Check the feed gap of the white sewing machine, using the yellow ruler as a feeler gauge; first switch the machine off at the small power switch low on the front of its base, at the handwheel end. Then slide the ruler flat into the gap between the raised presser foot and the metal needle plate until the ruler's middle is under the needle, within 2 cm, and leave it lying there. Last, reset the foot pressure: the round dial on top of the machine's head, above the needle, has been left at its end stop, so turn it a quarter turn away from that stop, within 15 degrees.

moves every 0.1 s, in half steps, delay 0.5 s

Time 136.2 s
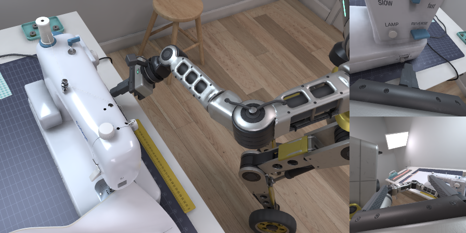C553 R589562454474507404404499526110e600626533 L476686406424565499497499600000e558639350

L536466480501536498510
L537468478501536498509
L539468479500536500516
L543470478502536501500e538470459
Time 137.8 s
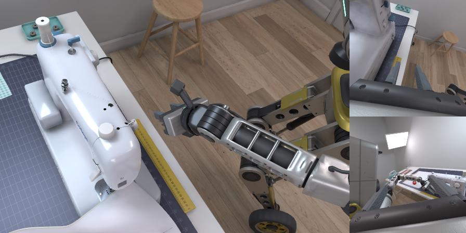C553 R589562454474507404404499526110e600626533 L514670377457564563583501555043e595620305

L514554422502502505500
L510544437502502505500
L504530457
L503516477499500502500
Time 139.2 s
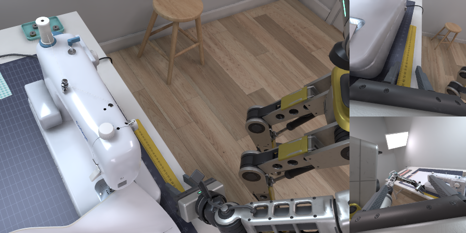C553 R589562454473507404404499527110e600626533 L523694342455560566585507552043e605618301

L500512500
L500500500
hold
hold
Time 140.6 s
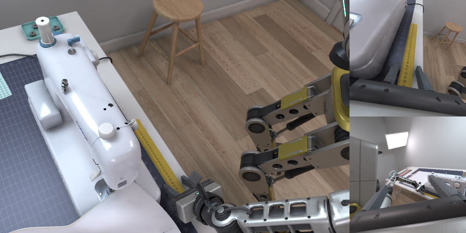C553 R589562454473507404404499527110e600626533 L522697343455560566585506552042e604620302

L504444501500496500500
L506420502500494500500
L506412500503486499500
L507416499503476499500
L505436498503470499500
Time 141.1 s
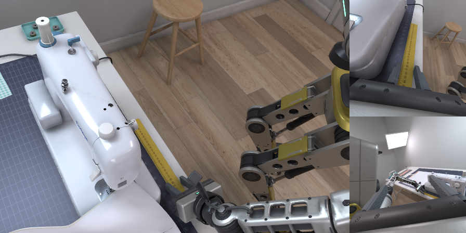C553 R589562454473507404404499527110e600626533 L522695342455560566585507552033e604619302

L504460495503466499500
L502480494503464497500
L502492494503464499500
L502498494503466499500
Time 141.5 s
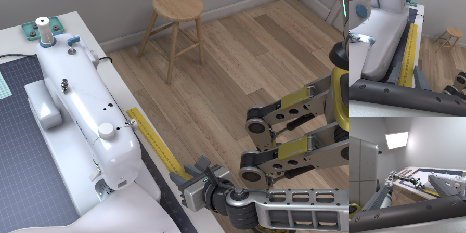C553 R589562454474507404404499526110e600626533 L523679343450560563581506559033e613613300

L503502493503464499500
L503506493503464499500
L504508495503466499500
L504510495503466499500
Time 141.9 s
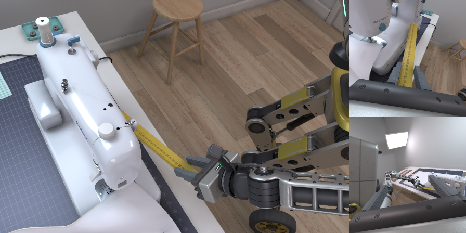C553 R589562454474507404404499526110e600626533 L524671342436560549563504578033e621606299

L505510493502464501500
L505512493502466501500
L505512493502468501500e464486514
L505508493501474498500e471492512
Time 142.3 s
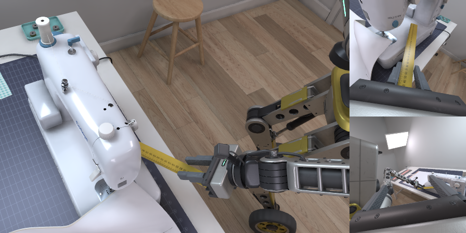C553 R589562454473507404404499527110e600626533 L525671340426560531540502591033e619595302

L504506495501482498500e483498506
L503502499500490500500
L500502500
hold
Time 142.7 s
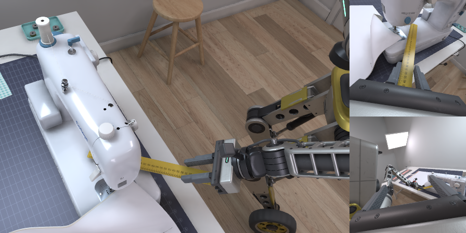C553 R589562454473507404404499527110e600626533 L526674339420559512516500599033e610587306

L500500500
hold
L497500503500496500500
L491500505500490500500
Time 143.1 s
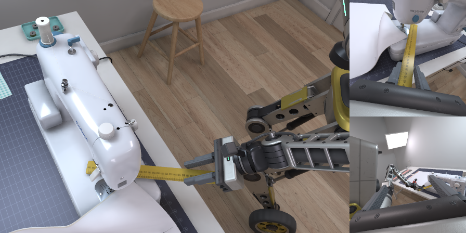C553 R589562454473507404404499527110e600626533 L526675338420560503504500600033e606586308

L486500507499486502500
L482500508499484502500
L480500507502484501500
L476500506502482501500
L472500506500480500500
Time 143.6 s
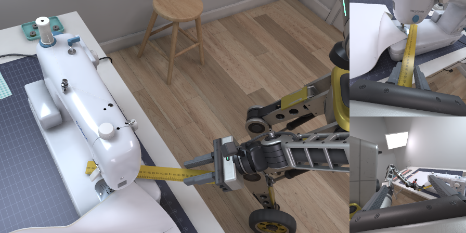C553 R589562454473507404404499527110e600626533 L526675338420560502503500600033e605586308

L468500504500480500500e472540500
L462498502500478500500e469540503
L458498496500474500500e455526516
L455500493500474500500e442502533
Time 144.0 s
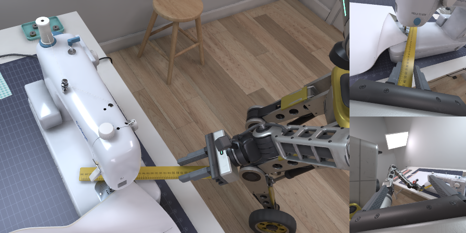C553 R589562454473507404404499527110e600626533 L522675340420559493491500600033e601590308

L454500492499476502500e441486539
L458500492499480502500e451488536
L469500492502488501515
L481500494502494501500
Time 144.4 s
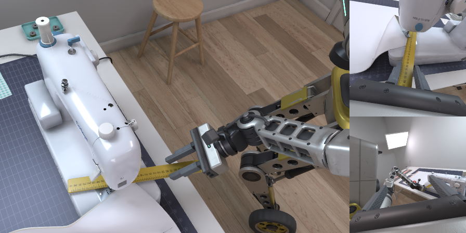C553 R589562454473507404404499527110e600626533 L516675341422560480475500597033e595598307

hold
hold
hold
hold
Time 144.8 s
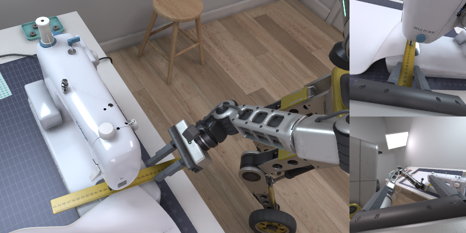C553 R589562454473507404404499527110e600626533 L506675339427559466458501591033e583597315

L507478509500504500500
L513452522499508502500
L518428531499508502500
L518416535499508502504
L516406535500506504500
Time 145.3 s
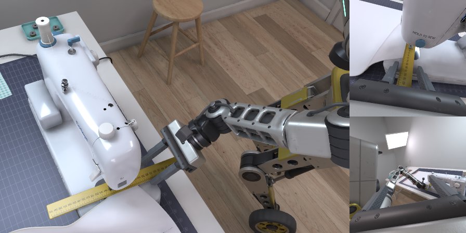C553 R589562454473507404404499527110e600626533 L504675338428559464456500590048e581597317

L512404529501502507500
L501402520501496509500
L484402507501488509500e509462514
L461412491499482508500
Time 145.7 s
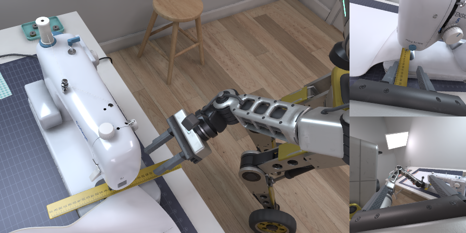C553 R589562454474507404404499526110e600626533 L506666342426559467459500591048e586594314

L439426476496476509500
L423444465493474508500
L420460464491476505500
L435476470493482501500
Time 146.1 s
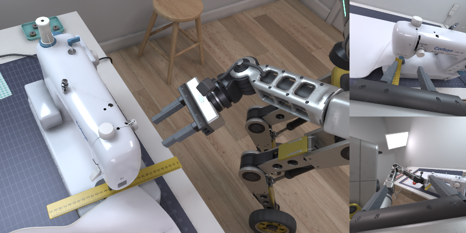C553 R589562454474507404404499526110e600626533 L508645348423555469461497592052e592586314

L455486478494488500500
L477494488496494500500
hold
hold
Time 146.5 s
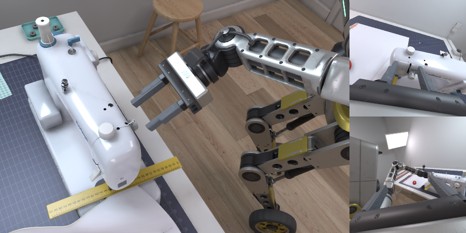C553 R589562454473507404404499527110e600626533 L497629344426550455447497584052e587577322

hold
hold
L488514491500500500495
L479528483500500500490
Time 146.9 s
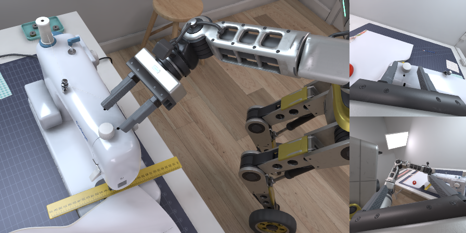C553 R589562454473507404404499527110e600626533 L486625339431547446438500579052e580575330

L479530483
L485522490
L491512494500502500500
hold
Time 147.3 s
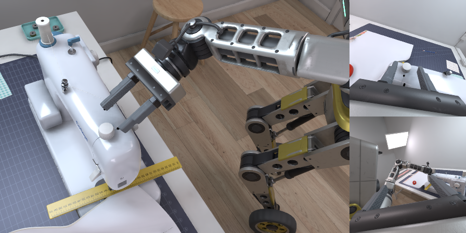C553 R589562454473507404404499527110e600626533 L486625339430547446438500579052e580575330

hold
L502500501500500500480
hold
hold
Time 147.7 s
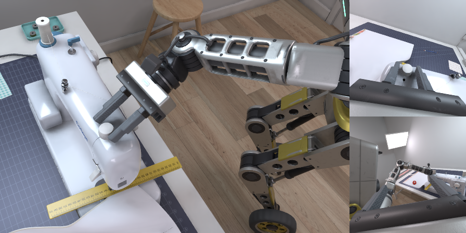C553 R589562454473507404404499527110e600626533 L482631336430547445438500579042e578578331

hold
L499500502500502500500
L499500502500512500500
L497500501500524500500
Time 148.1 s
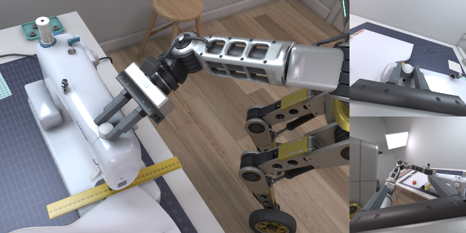C553 R589562454473507404404499527110e600626533 L482631335430547446439500579028e577578331

L497500501500532500500
L497500503500536500500
L497500503500538500500
L499500504502538501500e539532451
L499500504502536501500
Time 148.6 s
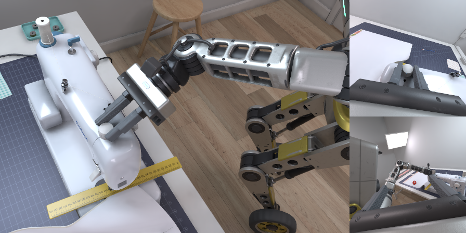C553 R589562454474507404404499526110e600626533 L482631336427547450444500583028e579579329

L499500504502536501500
L499502504500536500500
L499502504500536500500
L500504506501538498500
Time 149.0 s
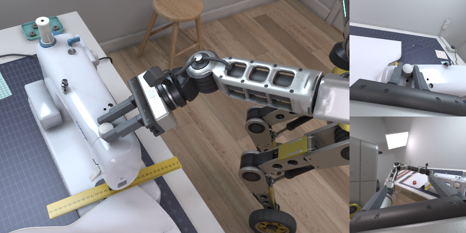C553 R589562454474507404404499526110e600626533 L482631336416547472468501595028e586582320

L500506506501536498500
L499512508503530499500
L499506504503522499500
L497502501500518500500e460424594
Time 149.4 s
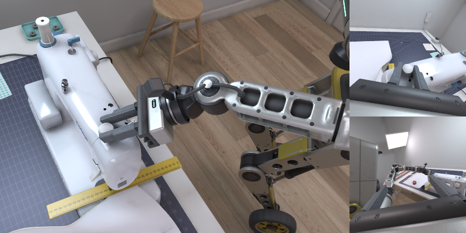C553 R589562454474507404404499526110e600626533 L481631337412547495495501600028e594588312

L497502501499520497500
L499502502498526499500e475498525
L499502504498532499500e480516501
L499502504498536499500
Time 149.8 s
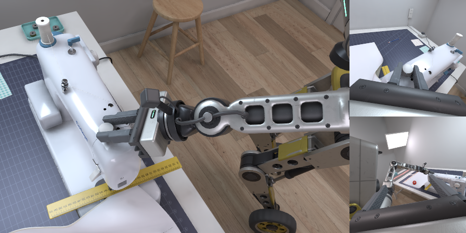C553 R589562454473507404404499527110e600626533 L481631337413546518520500598028e594577318

L499502504498538499500e479534483
L499502504500536500500
L499502504500536500500
L499502504500536500500
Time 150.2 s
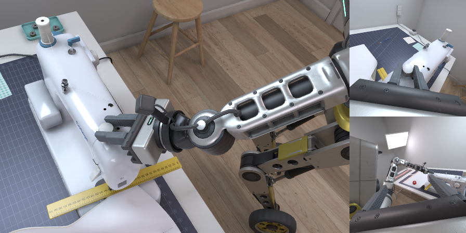C553 R589562454473507404404499527110e600626533 L482631337418546533537500593028e588567332

L499502504500534500500
L499502504500530500500
L499502502500524500520
hold
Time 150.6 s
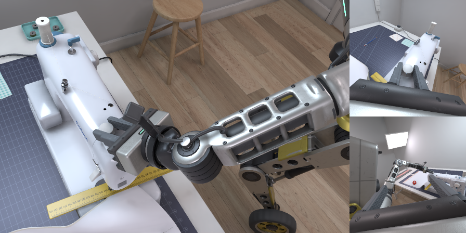C553 R589562454473507404404499527110e600626533 L482631338430547554562500579028e583574329

hold
hold
hold
hold
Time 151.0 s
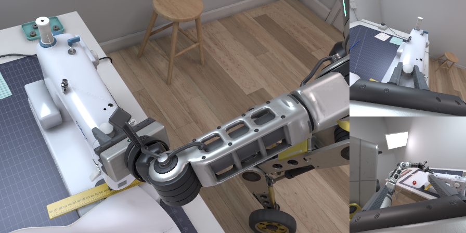C553 R589562454473507404404499527110e600626533 L482631338446547570579500561028e575583329

L503480499
L507460492500496500500
L521444480500490500500
L534442468500484500500
L542444461500480500500e563442488
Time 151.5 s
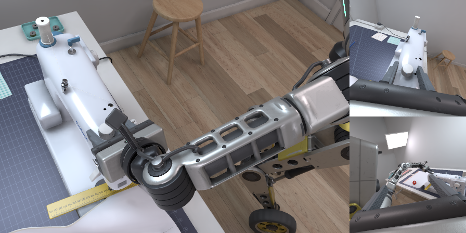C553 R589562454473507404404499527110e600626533 L482631338448547571581500559048e574586329

L545454458500480500500e564448491
L538466465500484500500e556464488
L527480476500488500500e545482486
L513492488e525494491
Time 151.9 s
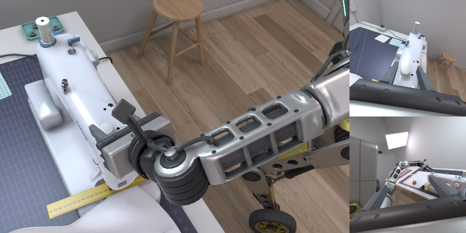C553 R589562454474507404404499526110e600626533 L485622335444547569578500563048e578581328

L504498495
hold
hold
hold
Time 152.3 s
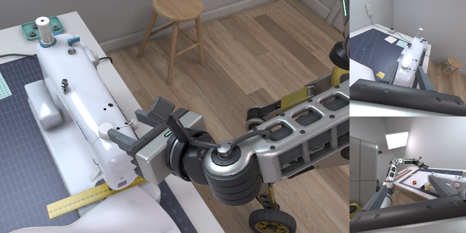C553 R589562454474507404404499526110e600626533 L494613327435547560568500573048e591570325

hold
hold
hold
hold
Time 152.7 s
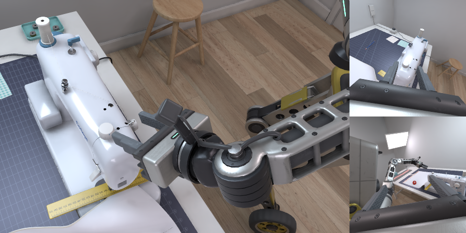C553 R589562454474507404404499526110e600626533 L495613326434547559567500574048e594570324

hold
hold
hold
hold
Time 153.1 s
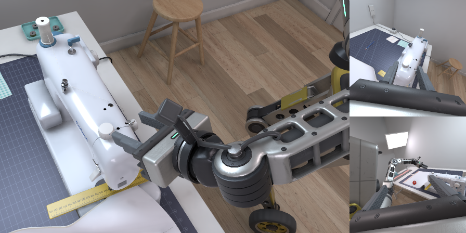C553 R589562454474507404404499527110e600626533 L495613326435547559567500574048e594570324

hold
hold
hold
hold
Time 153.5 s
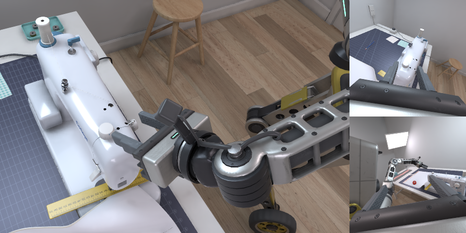C553 R589562454474507404404499527110e600626533 L495613326435547559567500574048e594570324

done
